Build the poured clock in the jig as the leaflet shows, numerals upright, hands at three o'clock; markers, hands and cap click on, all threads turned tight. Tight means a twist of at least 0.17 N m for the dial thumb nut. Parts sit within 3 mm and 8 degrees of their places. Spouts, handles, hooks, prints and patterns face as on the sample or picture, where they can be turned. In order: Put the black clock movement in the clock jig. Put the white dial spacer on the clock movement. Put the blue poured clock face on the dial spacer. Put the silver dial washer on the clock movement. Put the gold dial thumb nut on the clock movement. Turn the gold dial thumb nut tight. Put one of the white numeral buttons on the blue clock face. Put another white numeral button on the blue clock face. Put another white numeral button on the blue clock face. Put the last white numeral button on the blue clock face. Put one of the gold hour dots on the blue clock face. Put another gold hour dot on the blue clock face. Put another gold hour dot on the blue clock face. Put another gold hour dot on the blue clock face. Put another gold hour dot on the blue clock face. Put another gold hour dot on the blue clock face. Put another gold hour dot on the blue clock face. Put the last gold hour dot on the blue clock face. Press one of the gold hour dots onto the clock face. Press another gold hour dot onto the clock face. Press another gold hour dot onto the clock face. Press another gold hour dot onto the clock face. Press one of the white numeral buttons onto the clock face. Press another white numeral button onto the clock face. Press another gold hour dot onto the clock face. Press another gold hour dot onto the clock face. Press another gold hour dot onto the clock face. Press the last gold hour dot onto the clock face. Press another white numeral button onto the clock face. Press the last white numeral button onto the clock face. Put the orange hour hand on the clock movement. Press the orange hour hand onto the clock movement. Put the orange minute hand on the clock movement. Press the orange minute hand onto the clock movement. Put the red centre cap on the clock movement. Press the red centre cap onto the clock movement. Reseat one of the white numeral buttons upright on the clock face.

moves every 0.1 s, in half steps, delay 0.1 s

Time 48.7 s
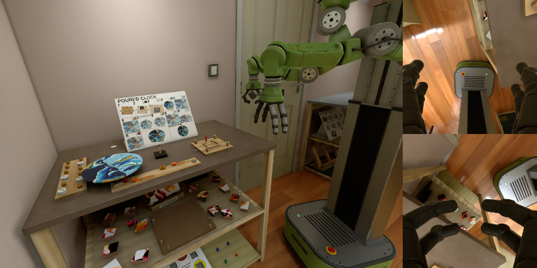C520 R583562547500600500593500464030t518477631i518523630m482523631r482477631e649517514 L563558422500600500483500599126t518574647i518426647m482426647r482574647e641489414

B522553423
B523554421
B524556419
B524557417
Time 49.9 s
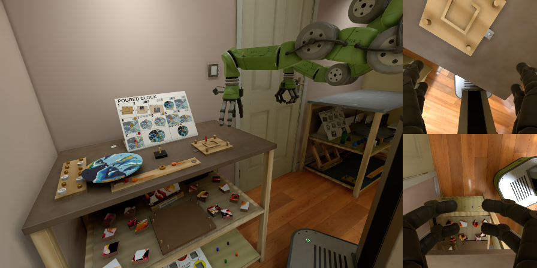C520 R630562531500600500546500411030t518477631i518523630m482523631r482477631e658517463 L532559451500600500553500585126t518574647i518426647m482426647r482574647e585489393

B518545434
B517542439
L504498499 B515538445
B513534451
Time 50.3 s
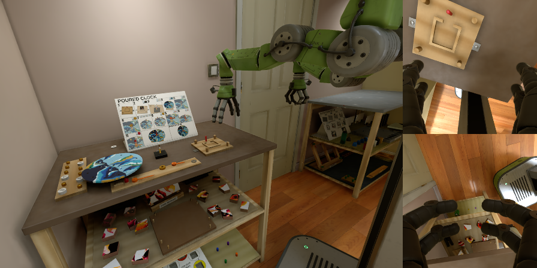C520 R640562521500600500527500404030t518477631i518523631m482523631r482477631e653517448 L527558462500600500569500573126t518574647i518426647m482426647r482574647e568489395

B511530457
B510525464
B508520471
B506516478
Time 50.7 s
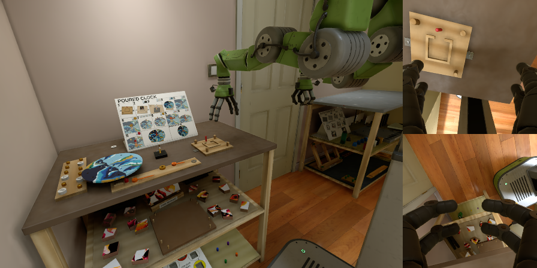C520 R645561514500600500515500401030t518477631i518523631m482523631r482477631e649517440 L526558469500600500577500564126t518574647i518426647m482426647r482574647e557489398

B503511485
B501505492
B502506496
B507516493
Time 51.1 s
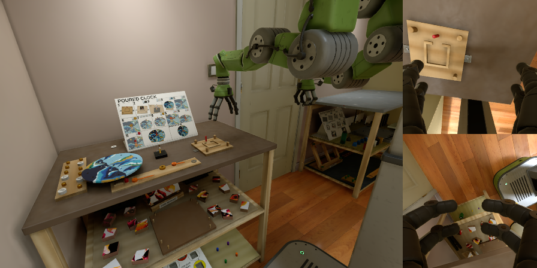C520 R646562512500600500512500401030t518477631i518523631m482523631r482477631e647517436 L526559471500600500580500560126t518574647i518426647m482426647r482574647e554489399

B513530486
B518542480
L481504495500500498500 B521548478
B522549478
